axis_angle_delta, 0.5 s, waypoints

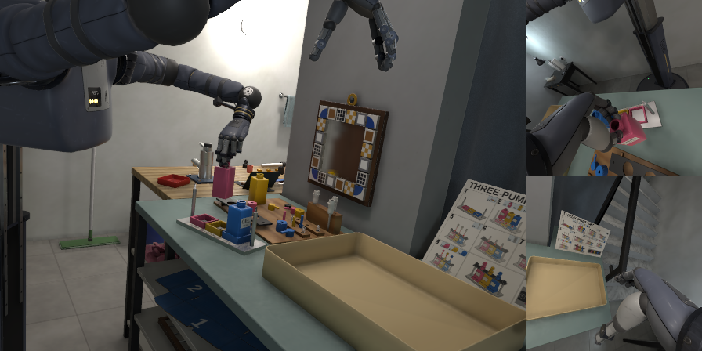R 611 -151 507, 0 0 -100, 100 0 0, 96, tips 15 -12 123, 21 106 124, 4 106 125, -13 107 122, -28 104 102. L 375 364 196, 0 0 -100, 31 95 0, 17, tips 14 -32 124, 23 -63 125, 5 -63 124, -10 -43 56, -22 -42 51. Base. Camera 488 -904 456, 0 98 -22, 99 2 12

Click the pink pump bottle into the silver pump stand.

right position: 0.0 0.0 0.1
left position: -3.6 -5.7 -2.9; rotation: -0.01 0.02 -1.00 15.2; gripper: 0.2; thumb: 0.1 -1.8 -0.6; index: -0.2 1.0 -0.3; middle: 0.0 0.9 -0.4; ring: 0.0 0.0 0.0; little: 0.0 0.0 0.0
base: 0.0 0.0 0.0
